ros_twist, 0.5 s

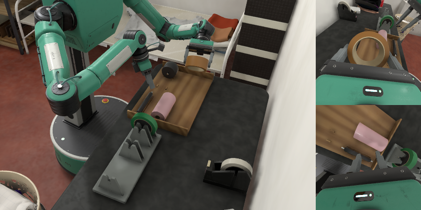R 485 -130 158, 33 5 -94, 70 -68 21, 42. L 587 118 158, 25 -90 -35, -96 -27 -1, 103. Camera 1031 -1030 992, -36 64 -67, 86 51 3

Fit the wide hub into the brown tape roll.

right_twist: {linear: {x: -0.043, y: 0.168, z: -0.019}, angular: {x: -0.24, y: -0.05, z: 0.65}}
right_gripper: {position: 0.042}
left_twist: {linear: {x: -0.017, y: 0.106, z: 0.053}, angular: {x: -0.69, y: -0.20, z: 0.01}}
left_gripper: {position: 0.093}
